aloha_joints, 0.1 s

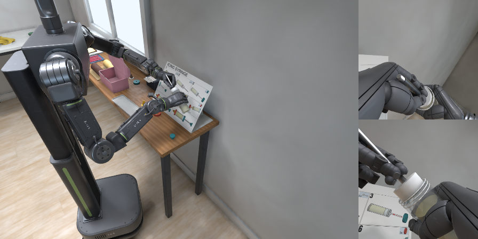R joints 6 19 -31 109 -19 -26 67, 547 -44 1101, 59 52 -61, 77 -14 63, 0, tips 13 30 102, 17 47 103, 4 35 98, -10 42 101, -23 55 91. L joints 45 45 -69 110 40 -11 90, 496 -9 1161, -7 -93 -35, -99 11 -9, 0, tips 14 -39 102, 20 -45 105, 5 -38 102, -9 -36 47, -18 -35 43. Torso joints 929. Base. Camera 283 -918 1725, 21 74 -64, 96 -27 0
[0.780, 0.787, -1.207, 1.922, 0.700, -0.199, 1.573, 0.00, 0.014, -0.039, 0.102, 0.020, -0.045, 0.105, 0.005, -0.038, 0.102, -0.009, -0.036, 0.047, -0.018, -0.035, 0.043, 0.110, 0.325, -0.538, 1.905, -0.332, -0.446, 1.165, 0.00, 0.013, 0.030, 0.102, 0.017, 0.047, 0.103, 0.004, 0.035, 0.098, -0.010, 0.042, 0.101, -0.023, 0.055, 0.091, 0.929, 0.000, 0.000, 0.000]

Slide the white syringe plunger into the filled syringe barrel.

[0.778, 0.775, -1.205, 1.914, 0.695, -0.202, 1.572, 0.00, 0.013, -0.047, 0.099, 0.018, -0.038, 0.102, 0.004, -0.036, 0.101, -0.009, -0.036, 0.046, -0.018, -0.035, 0.043, 0.111, 0.328, -0.540, 1.906, -0.329, -0.449, 1.164, 0.00, 0.013, 0.052, 0.093, 0.017, 0.038, 0.101, 0.004, 0.034, 0.097, -0.010, 0.040, 0.100, -0.022, 0.054, 0.091, 0.929, 0.000, 0.000, 0.000]
